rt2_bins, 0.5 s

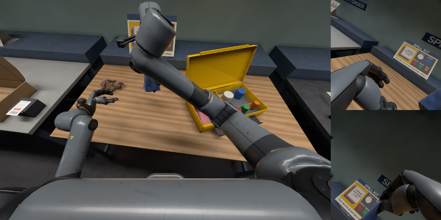R 612 68 489, 69 10 -71, 71 10 70, 0, tips 17 40 125, 24 53 125, 6 49 126, -14 43 56. L 519 281 222, 56 -70 -44, -78 -62 0, 44, tips 17 -16 124, 26 -77 125, 6 -77 125, -13 -40 67. Base. Head 0 55. Camera 122 0 660, 57 0 -82, 0 -100 0

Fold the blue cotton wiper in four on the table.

0 128 128 128 128 128 128 255 128 128 128 128 128 128 128 128 128 128 128 128 128 128 128 128 128 128 138 128 128 128 128 128 128 128 128 128 128 128 128 128 128 128 128 128
